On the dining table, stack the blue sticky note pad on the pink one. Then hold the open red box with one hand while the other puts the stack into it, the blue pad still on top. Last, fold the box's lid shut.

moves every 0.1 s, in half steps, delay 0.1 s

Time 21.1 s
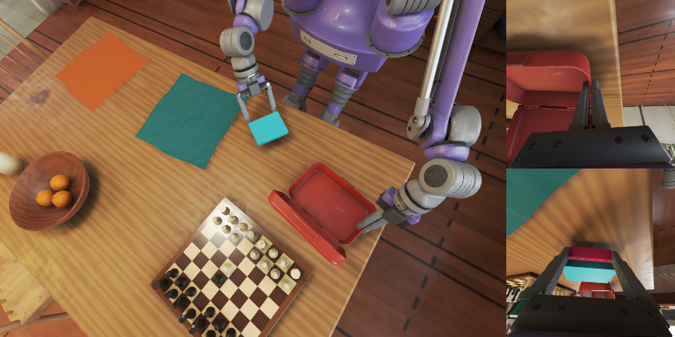C568 R484672353519587454592500538076e499544436 L548673268456586473569513429002e577555359

R528454456498488500500
R537468441500486498500
R541480434500484498500
R540486438498484500500
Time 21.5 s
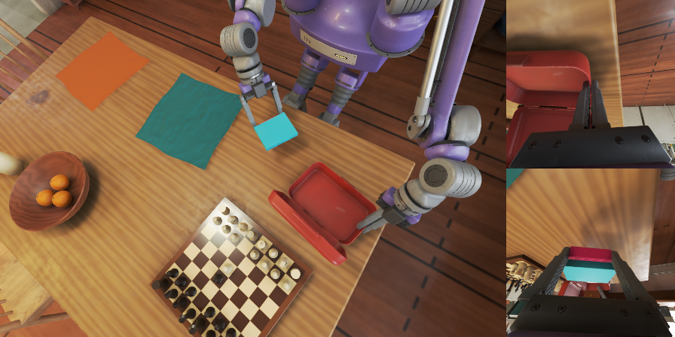C568 R491663343523587456589500546076e502542439 L548673268457586473569513429002e576555359

R531492453498488500500
R521494468500492498500
R510496483500496498500
hold
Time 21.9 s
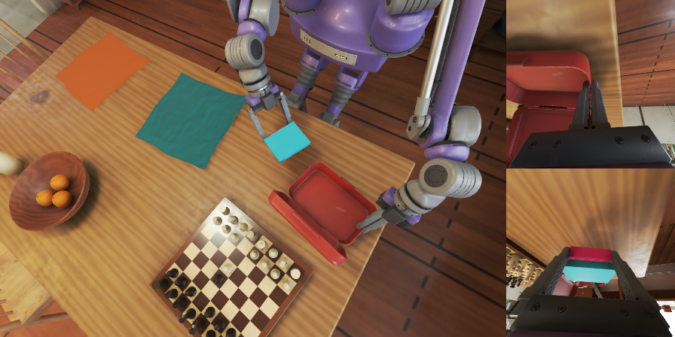C568 R496661334527587458585500553076e503544434 L548673268456586473569513429002e576555359

hold
hold
R509500485498496500500
R521500468498492500500
R531500451500490500500 L500500500
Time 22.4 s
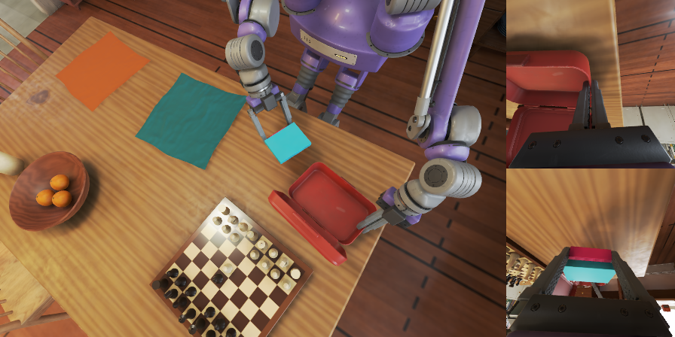C568 R497661333527587458584500554076e503545433 L548673268457586473569513429002e577555359

R538498441500488500500
R544498431500484498500
R549500424500484498500
R549500424498484500500
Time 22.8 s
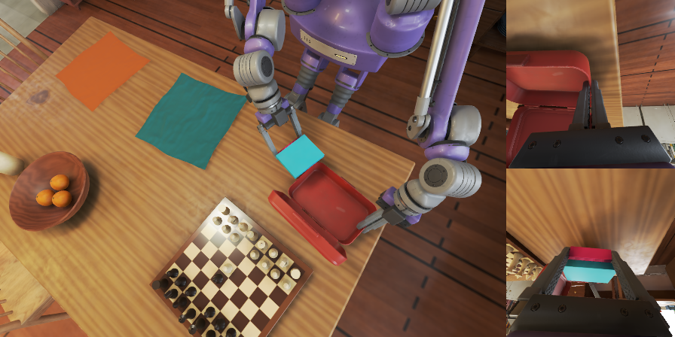C568 R505661321531587461579500562076e503549425 L548673268457586473569513429002e576555359

R547498426498486500500
R544498431
R539500434500496498500
R533512444
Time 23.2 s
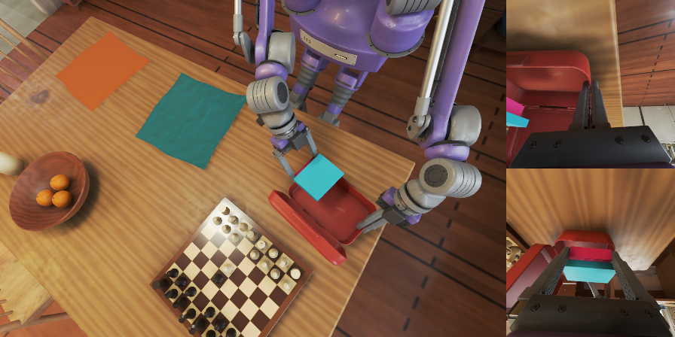C568 R515661305534587464573500569076e505557415 L548673268457586473569513429002e576555359

R526526456
R516540475
R506548490
R500544498
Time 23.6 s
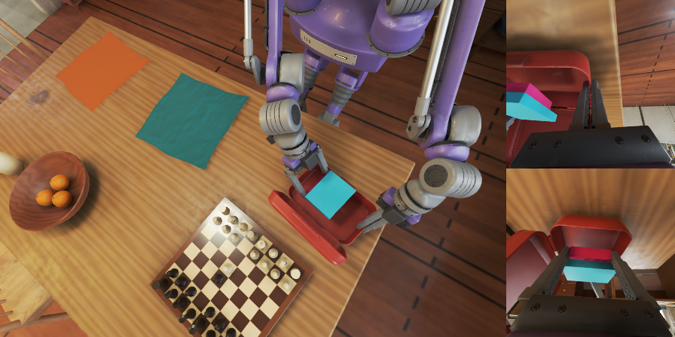C568 R521665296535587464572500569076e507564407 L548673268457586473569513429002e577555359

R498534500
R498524500
R500520500500500500510
hold
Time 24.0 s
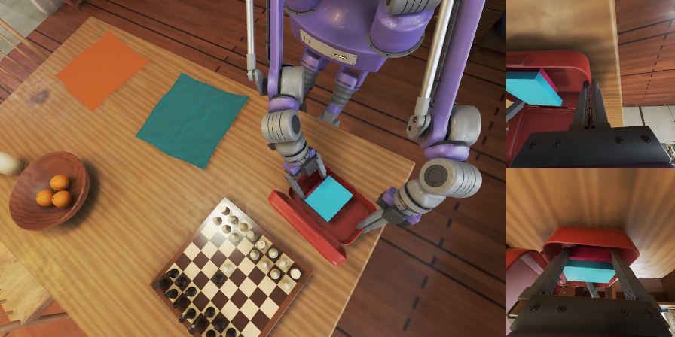C568 R521675295535587464572500569076e507568404 L548673268457586473569513429002e577555359

hold
R500500502
hold
hold
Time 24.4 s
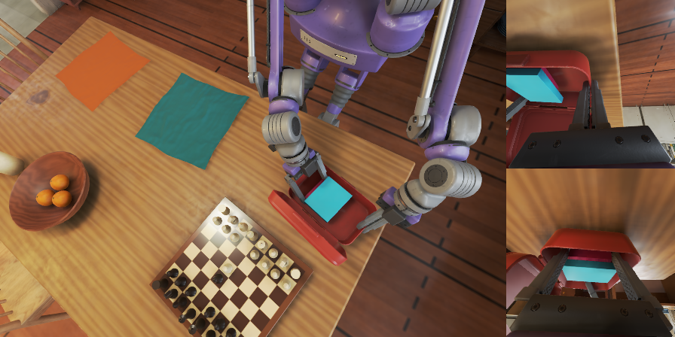C568 R521676295535587464572500569080e507569403 L548673268457586473569513429002e577555359

hold
R491490506
R487478514 L500500500500498500533
R485460514
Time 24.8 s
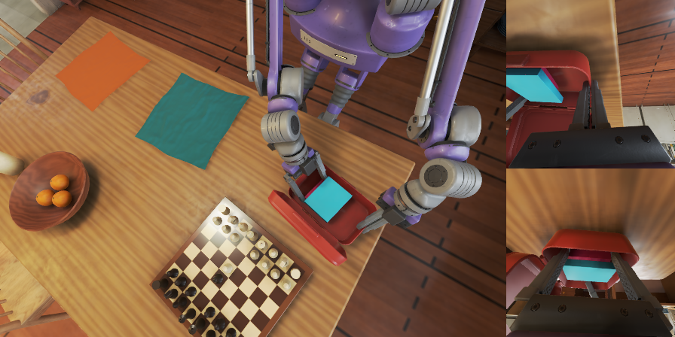C568 R520675296535587464572500569080e506568404 L548673268456586473569513429002e576555359

R488444511500500502500 L500496500498500499500
R490428501498502509500 L505480503
R491420488496504517500 L514462507
R495422474497506528500 L531444509
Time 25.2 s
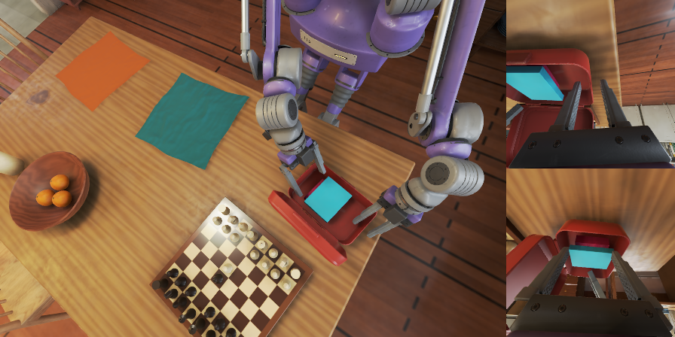C568 R517662297531588463573503569080e506561410 L548670268457586473569512429035e577554360

R497426464497508536500 L547438505500500500540
R498428459495508538500 L563446496500500500540
R497428457493508539500 L578458488500500500531
R497428457493508537500 L581466487
